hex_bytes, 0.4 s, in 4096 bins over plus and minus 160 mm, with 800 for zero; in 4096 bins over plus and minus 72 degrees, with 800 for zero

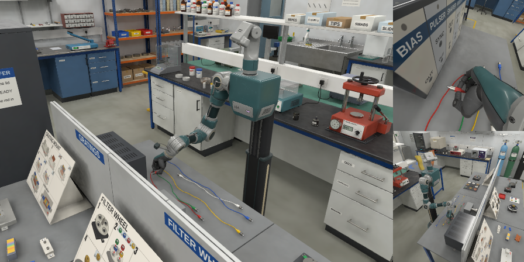R -206 908 1380, -21 91 -36, -58 18 79, 0, tips 17 35 105, 19 56 108, 7 45 62, -10 42 56, -22 41 51. Base. Camera 946, 0 42 91, 100 -1 0

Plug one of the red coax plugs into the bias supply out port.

8A07F982E8057FB81FFFF800800800800800800800800800800800800800800800800800800
